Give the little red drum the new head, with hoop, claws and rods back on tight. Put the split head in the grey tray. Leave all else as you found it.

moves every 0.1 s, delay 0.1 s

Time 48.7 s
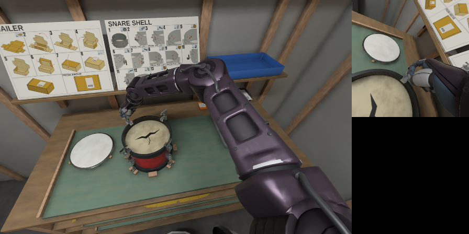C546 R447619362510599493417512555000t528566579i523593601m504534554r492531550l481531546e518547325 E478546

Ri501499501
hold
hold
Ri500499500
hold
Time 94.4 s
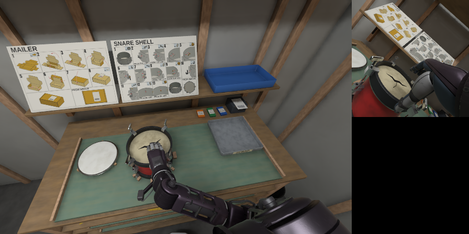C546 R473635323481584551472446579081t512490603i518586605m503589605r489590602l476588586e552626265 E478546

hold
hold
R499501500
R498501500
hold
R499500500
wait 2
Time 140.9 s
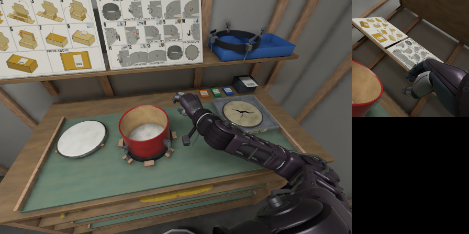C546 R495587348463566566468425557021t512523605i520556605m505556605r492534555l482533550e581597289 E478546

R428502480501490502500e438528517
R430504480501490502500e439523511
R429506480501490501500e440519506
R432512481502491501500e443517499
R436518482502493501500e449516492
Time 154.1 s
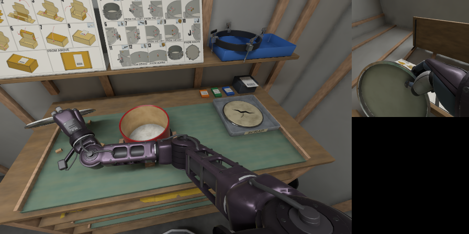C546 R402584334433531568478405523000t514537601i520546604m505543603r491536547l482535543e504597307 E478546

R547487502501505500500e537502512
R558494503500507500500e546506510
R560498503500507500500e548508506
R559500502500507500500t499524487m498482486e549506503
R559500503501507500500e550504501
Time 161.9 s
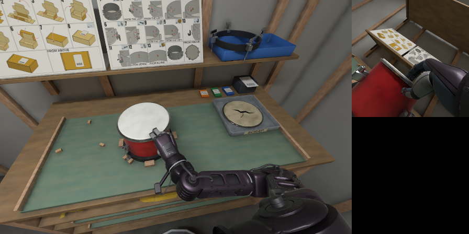C546 R479607325460558571471419551023t513521605i520556605m505556605r492533555l482533550e571609287 E478546

R502497494i500501501m500501500
R500499498i501504501m501505501
Ri501504501
Rm500504501
hold
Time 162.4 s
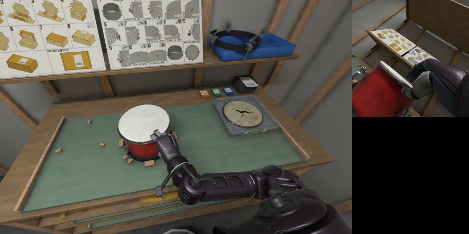C546 R480607323460559570471419551024t513521605i520557605m506557605r492533555l482533550e572609286 E478546

Ri500501500
R499498500
R499495500e500493502
R499489500e500487502
R499483499e501481500
R499478499e500478500
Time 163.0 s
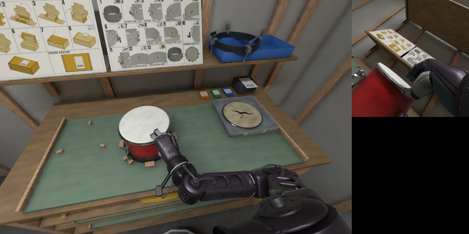C546 R480606323460559570471419551025t513521605i520558605m505558605r492533555l482533550e571609286 E478546

R499473499e500477501
R499474500e500478502
R499476500e500479501
R499479500e500479500
R499480499e500479500
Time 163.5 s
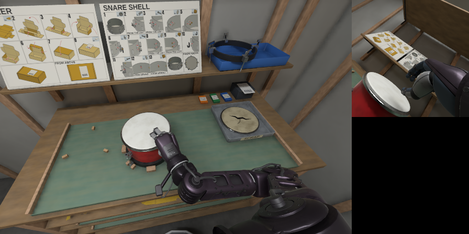C546 R480604323460559570471419551025t513521605i520558605m505558605r492533555l482533550e571609287 E478546

R499480499e501479500
R499480500e501479499
R499479500e501479499
R499478499e500478500
R499479499e501478500
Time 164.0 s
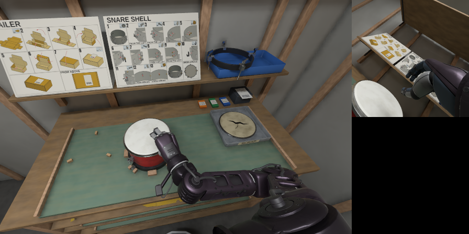C546 R480605323460559570471419551025t513521605i520558605m505558605r492533555l482533550e571609287 E478546

R499480500e501478500
R499479500e501478500
R499479499e500478500
R499479499e500478500
R499479500e500478500
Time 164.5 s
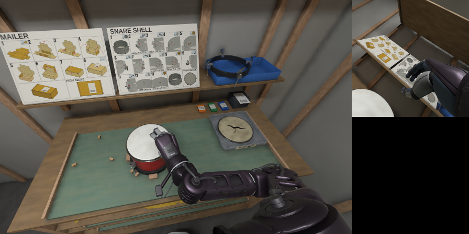C546 R480605323460559570471419551025t513521605i520558605m505558605r492533555l482533550e571609287 E478546

R499479500e501478499
R499480499e501478499
R499483499e501478498
R499489499e501483498
R499495500
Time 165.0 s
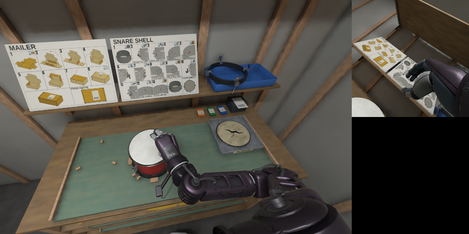C546 R480606323460559570471419551025t513521605i520558605m505558605r492533555l482533550e571609287 E478546

hold
hold
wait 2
Ri500501500
Rt499494501i500508502m500504501r500500503
Rt499483501i499519502m500514502r499501520l501497509
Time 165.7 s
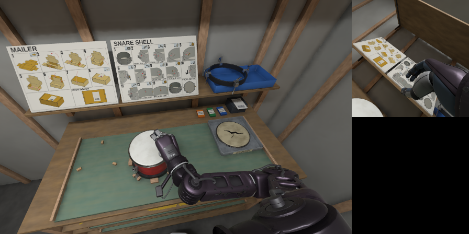C546 R480606323460559570471419551025t513521605i520558605m505558605r492533555l482533550e572608286 E478546

Rt500474500i498524500m499524501r497521542l500506530
Rt500475498i497521498m498522500r498548543l496532540
Ri498514497m498519498r499550526l493556525
Rm499510498r500537506l494545508
Rt500497499r500517498l498524496
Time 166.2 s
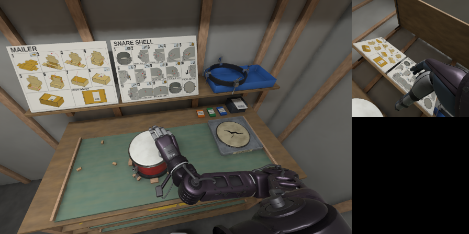C546 R480606323460559570471419551081t512491604i518587605m503587606r490578604l477571592e572608286 E478546

Rr500508499l500509496
R503498502499502500500t500514501i500489501m500489500r500490499l501489503
R510495509497505500500t500516501m500488500l500492503e505499496
R521491518496509499500t500514500i500487500m500488500r500489500e509498492
R531488527495513498500t500511500i500489500m500488500r500488500l500489501e511498490
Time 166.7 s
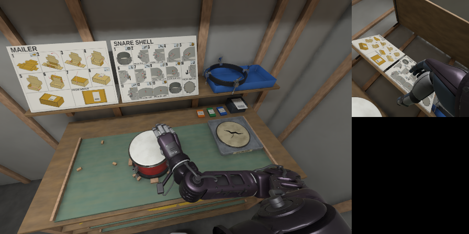C546 R483605326463561570473421554064t513503605i517578605m503579605r490578602l477576591e572608286 E478546

R538486534493515498500t500513500i500488500m500488500r500488500l500485501e509499490
R542484538492517498500t500515500i500488500m500488500r500488500l500486500e505503490
R544483540492518498500t500512500i500488500m500488500r500488500l500495500e498507491
R545483541493518498500t500502500i500494500m500494500r500495500e491510494
R544485542493518498500t501508498i500494499m500497499r500494500l500498500e483514498
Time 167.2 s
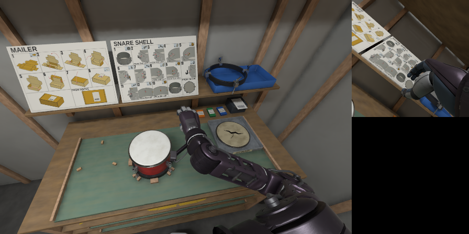C546 R504598344484571569488429569028t512521605i517561605m503561605r490561602l477561592e575609281 E478546

R542488544493517498500t500502500i500496500m500497500l500496500e483508506
R538490545494515499500t501511497i500493498m500496499
R536492546496514499500t500499501i500498501m500498501
R534494546497512499500t501508498i500496499m500498499r500499500
R532496547497511500500t502519493i500490497m500495499
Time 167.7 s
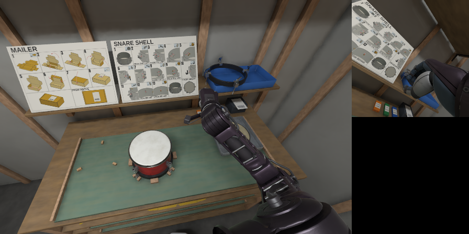C546 R525594366503578563506437578017t513526604i517554605m503557605r490557602l476558592e570610285 E478546

R530497548497511500500t499496501i500502500m500498500
R529498548498511500500m500500501
R529498548498510500500i500507502e492485524
R529499549498510500500t500494501e490482525
R530498549498510500500
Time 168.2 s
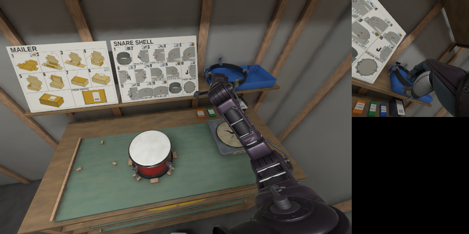C546 R542593390514581557520442579019t512524604i517555605m503555605r490556602l476558592e567603297 E478546

R529499549498510500500
R528499546498509500500
R526498543498509500500
R522498536499508500500
R515498526499505500500
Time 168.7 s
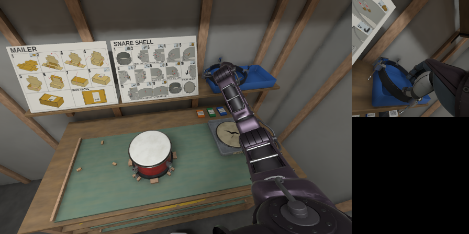C546 R557593414521584550534446577020t513523604i517556605m503556605r490556602l476558592e558593310 E478546

R508498515500503500500
hold
R500498500
hold
hold
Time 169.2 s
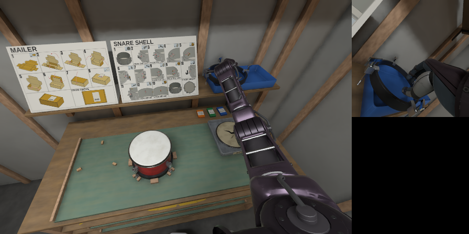C546 R561593420523584549537446576020t513523604i517556605m503556605r490556602l476558592e553586315 E478546

hold
hold
R499498498
R499497498
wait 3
R499506498
R499513498
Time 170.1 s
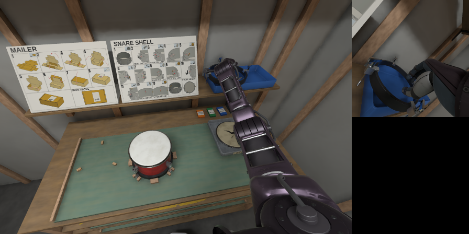C546 R560593420523584549537446576020t513523604i517556605m503556605r490556602l476558592e553586315 E478546

R498517499500501500500
R498516499
R498516499
R499516498
R499516498
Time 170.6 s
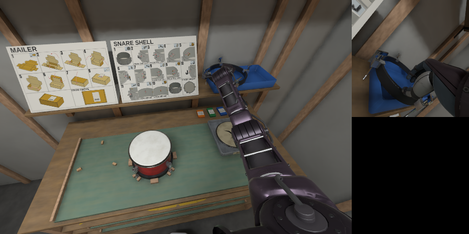C546 R560600420524584549537446575020t513523604i517556605m503556605r490556602l476558592e552589314 E478546

R499516498
R498515499500501500500
R498514499
R498507499
hold
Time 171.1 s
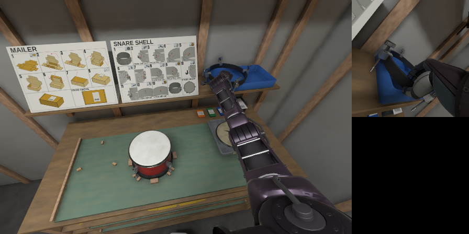C546 R560609420524584548538446575020t513523604i517556605m503556605r490556602l476558592e550591314 E478546

R500501498
hold
Rt500498501l501500500
Rt500504501i500495500m500495500r500495500
Rl500499500
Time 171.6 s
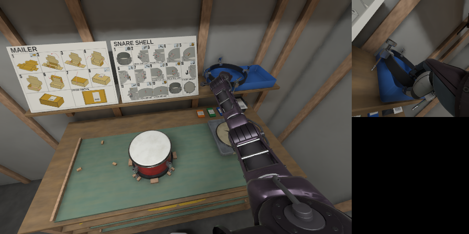C546 R560609420524584548538446575020t512524604i517555605m503555605r490556602l477558592e550591314 E478546

Rt500505500i500495500m500495500r500499500l499500500
Rt500507500i500501500m500495500
Rt501507499i500501500m500495500r500501499l500501500
Rt501503499i500498499m500499499r500498499l500499500
Rt503512496i500492498m500497498
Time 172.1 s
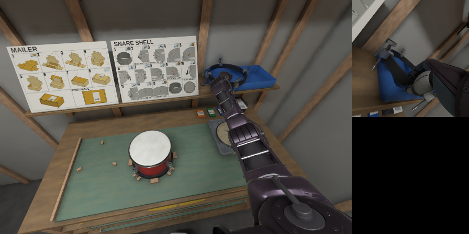C546 R560609420524584548538446575010t511529605i517553605m503549606r490555602l477558592e550591314 E478546

Rt505527488i499485495m501493496r500497499l500498500
Rt507539476i499479491m501489494r500495498l500497500
Rt507539475i499480490m501489494r501495498l500496500
Ri499479490m500488494
Rt507536477l500495499
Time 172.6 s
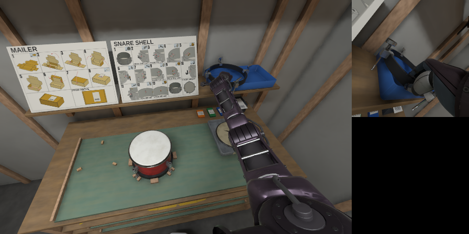C546 R560610420524585548538447575004t512533604i518549605m504549605r490553602l477558592e550591314 E478546

hold
hold
Rm500503499
Rm500509499l500496500
Rm501509499
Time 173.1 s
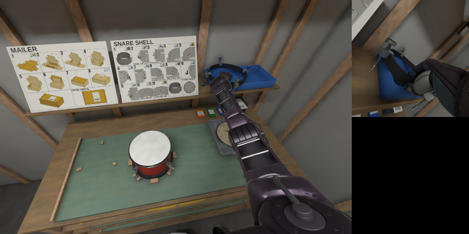C546 R560610420524585548538447576005t512533604i519549605m502550605r490553602l477557591e550591314 E478546

Ri497478489m501509498
Rm500507500r500494498
Rt505534478m499503501
Rm499500502
hold
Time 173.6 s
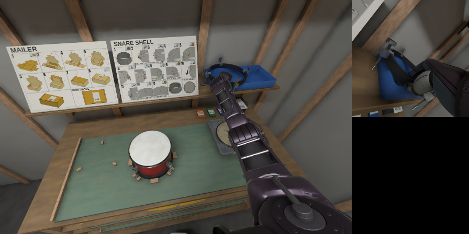C546 R560610420524585548538447576010t513534603i518550605m502561604r490553602l477557592e550591314 E478546

hold
hold
R499497499503500499500
R499494499504500498500
R499491498504500498500
R500489497504500499500
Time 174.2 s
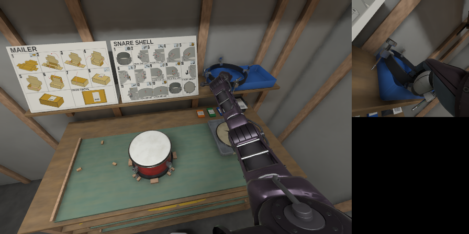C546 R559609420525584549537445575009t513534603i518550605m502560605r490553602l477557592e550592313 E478546

R500491497504500499500
hold
R498496497
R498497498502500499500
R499497498
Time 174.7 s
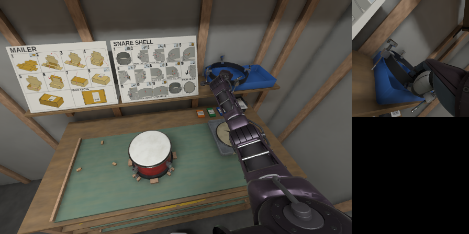C546 R560607420526582551537443573009t513534603i518551605m502560605r490553602l477556592e551592313 E478546

hold
R500496497502500498500
hold
R499497497502500499500
R499494498
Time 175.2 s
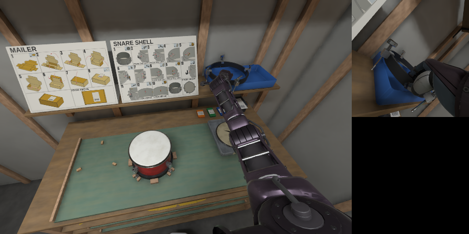C546 R560607420526581552536442573009t513534603i518551605m502560605r490553602l477556592e551592312 E478546

R499485498
R499477498501500498500
R498473498
R498473496
R499474492501499499500e511494501
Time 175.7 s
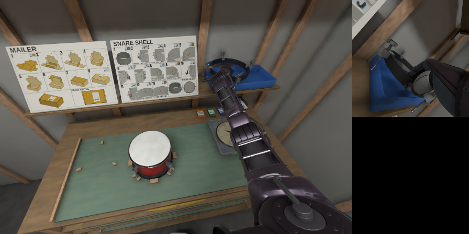C546 R560600420527581552536442573009t513534603i518551605m502560605r490553602l477556592e551590313 E478546

R502478484501498499500e518501495
R505486472501495499500
R507493460501493499500
R508497452501492499500
R508498449501492499500
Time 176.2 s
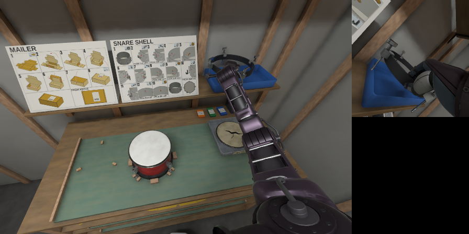C546 R561592410524582552532443576009t513534603i518551605m502560605r490553602l477556592e562593307 E478546

R507498449501491499500
R507498449502491499500
R507498449502491499500
R507498449501491500500
R508498450501491500500m500499500
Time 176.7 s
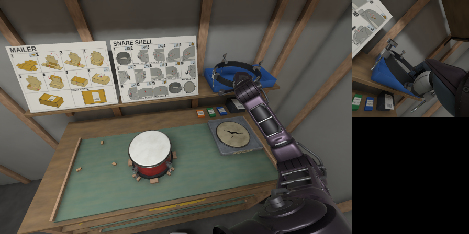C546 R564592386516581556519442579009t513534603i518551605m502560605r490553602l477556592e583597287 E478546

R508499450501491499500
R506500450502491499500
R502505452502490499500
R494514456501487500500
R486523464501485500500
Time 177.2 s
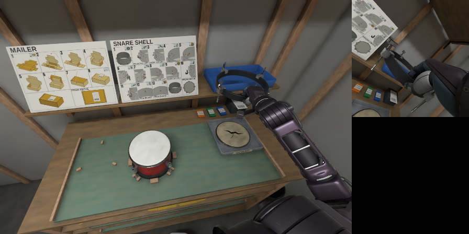C546 R567593361506582558506442581009t513534603i518551605m502559605r490553602l477556592e593598263 E478546

R479531474501485500500
R474534483502485499500
R471535487502485500500
R469534487501486500500
R466531486501487500500
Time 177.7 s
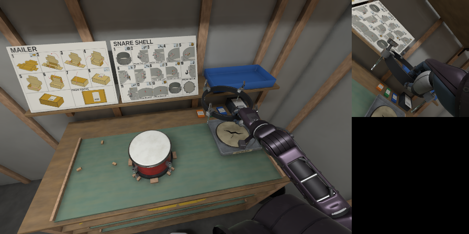C546 R556609349491582557484442580009t513534603i518551605m502559605r490553602l477556592e593601247 E478546

R462526485501489500500
R459521485501492500500
R457516485501494500500
R455511485502496501500
R453508484
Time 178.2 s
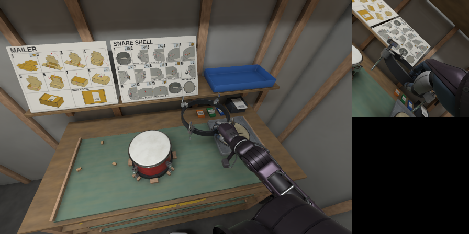C546 R537622342482582554470443577009t513534603i518551605m502559605r490553602l477556592e586608244 E478546

R452505484
R452503484
R452502485e460522495
R453502485
R453503485501501500500
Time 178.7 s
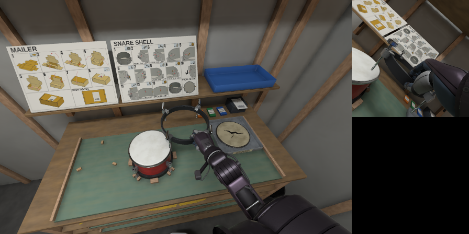C546 R513626335481582554469442576009t513534603i518551605m502559605r490553602l477556592e567622241 E478546

R452503484e459513493
R452503484e471508500
R452503484e479506505
R454504485501500501500e480505508
R456503486e482504510
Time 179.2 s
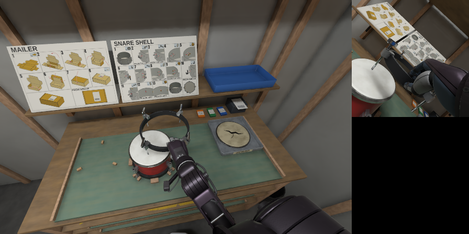C546 R490628327482582554470443576009t513534603i518551605m502559605r490553602l477556592e548629240 E478546

R462504487502500501500e486503512
R471506490e492502511
R484510494e499500507
R493510497e503499503
R498506498e503499501
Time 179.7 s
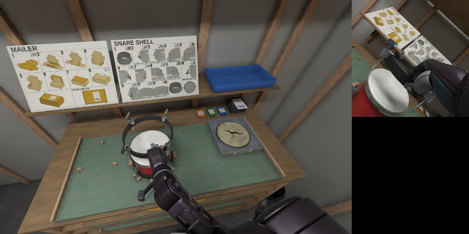C546 R473632322482582555471443576009t513534603i518551605m502559605r490553602l477556592e542630245 E478546

hold
hold
hold
R500498500502500501500
hold
hold
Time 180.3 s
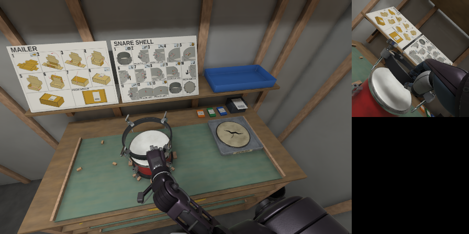C546 R473634322482582555471442576009t513534603i518551605m502559605r490553602l477556592e543630246 E478546

hold
hold
R500507499502500501500e507499504
R501515500502499501500e514498508
R502519501503498501500
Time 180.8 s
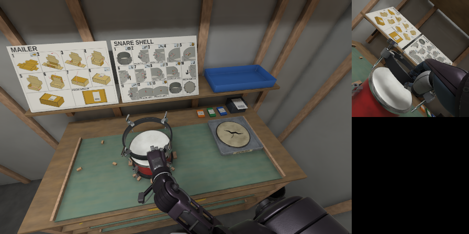C546 R473636322481581555471442576009t513534603i518551605m502559605r490553602l477556592e544630246 E478546

R502518501
R500518499
R499516498
R499516498
R499515498
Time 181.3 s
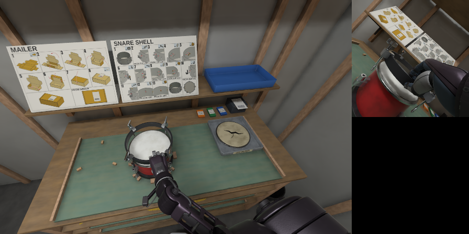C546 R474645322480581556470441575009t513534603i518551605m502559605r490553602l477556592e547629246 E478546

R499512499
R499508499
R499506499e501499502
R499506499e503499505
R500506499
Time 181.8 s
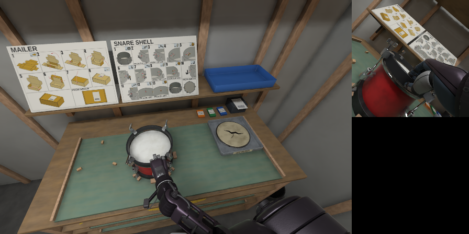C546 R473651322480581556470441575009t513534603i518551605m502559605r490553602l477556592e547629244 E478546

R500505500
R499502501
R498500502
R498500503
R498500503500501500500
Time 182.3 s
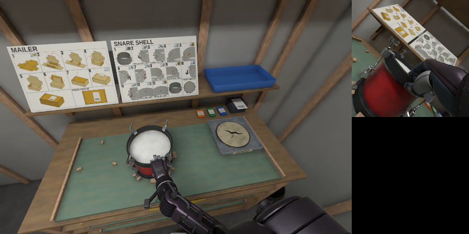C545 R473653323480580556470440575009t513534603i518551605m502559605r490553602l477556592e547629246 E478546

R498500502499501500500
R498500501498500500500
hold
R499500501498500499500
R499500501498500499500
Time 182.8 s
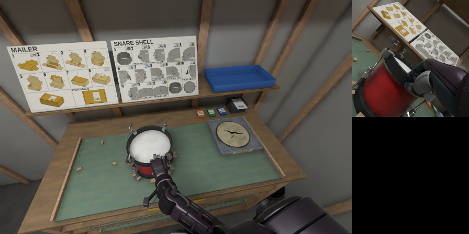C545 R473653323481582554470443576008t513534603i518551605m502559605r490553602l477556592e547629247 E478546

R499500501498500500500
R499500500
R499500499501500500500
hold
R499500499501500501500
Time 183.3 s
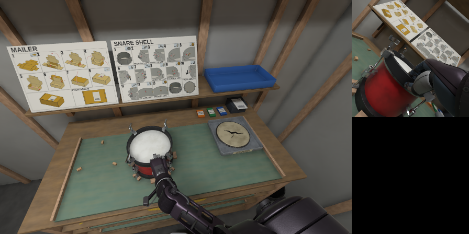C546 R473653323482584552469445578008t513535603i518551605m502559605r490553602l477556592e547629248 E478546

hold
hold
hold
hold
R499501500499500500500t502518491i499488495r500497499l500498500
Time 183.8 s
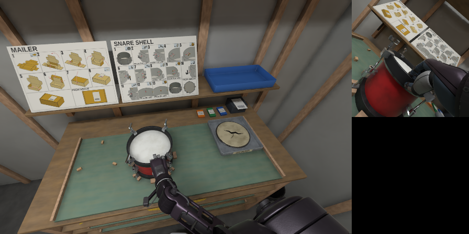C545 R473653323481583552470445578008t513535603i518551605m502559605r490553602l477556592e547629248 E478546

Rt499500500i500499500r500499500l500500501
Rt500498500i500502500m500502500r500502500l500502500
Rt500497500i500502500r500503500l500503500
Rm500498500
Rm500494500
